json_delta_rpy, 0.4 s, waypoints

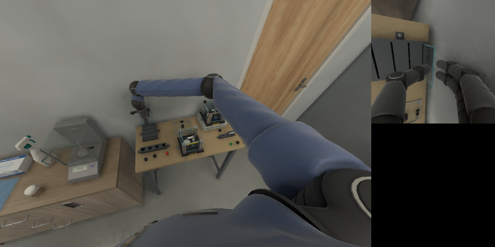R 914 113 120, 41 -1 -91, 91 1 41, 13, tips 0 -18 176, 15 17 178, -15 17 178. Base. Head -14 48. Camera 136 -22 857, 64 -16 -75, -25 -97 0

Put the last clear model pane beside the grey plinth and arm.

{"arm": {"position": {"x": -0.7, "y": -0.2, "z": -3.3}, "rotation": {"roll": 0.1, "pitch": -0.1, "yaw": 0.0}, "grip": 0.05, "thumb": {"thumb_x": 0.0, "thumb_y": 3.0, "thumb_z": 0.0}, "index": {"index_x": 0.0, "index_y": -4.0, "index_z": 0.0}, "middle": {"middle_x": 0.0, "middle_y": -5.0, "middle_z": -1.0}}, "head": {"pan": 0.1, "tilt": 0.0}}
